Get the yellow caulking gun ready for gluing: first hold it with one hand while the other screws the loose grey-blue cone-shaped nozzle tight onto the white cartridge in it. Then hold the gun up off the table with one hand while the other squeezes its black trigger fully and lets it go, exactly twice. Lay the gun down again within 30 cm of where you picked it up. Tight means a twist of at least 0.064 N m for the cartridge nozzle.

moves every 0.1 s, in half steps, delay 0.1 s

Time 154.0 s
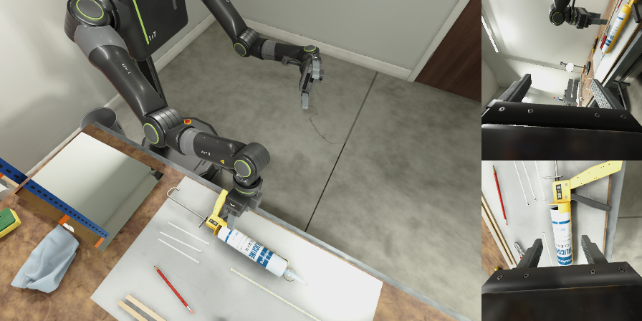C558 R496676311485595473551531580068e444640365 L552646402484486402491599488105e502666499

done
